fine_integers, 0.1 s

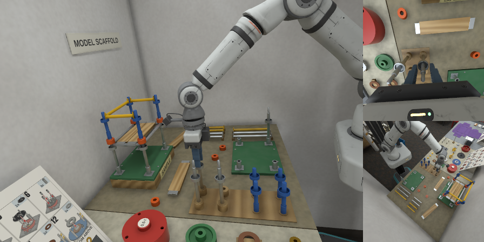R 567 319 938, 0 0 -100, 27 -96 0, 32. Base. Camera 263 864 1317, 50 -79 -35, -86 -49 -14
56712,31908,93808,31096,4328,0,3203,0,0,0

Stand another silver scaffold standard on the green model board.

56728,31913,93780,31101,4330,16,3,-16,0,0
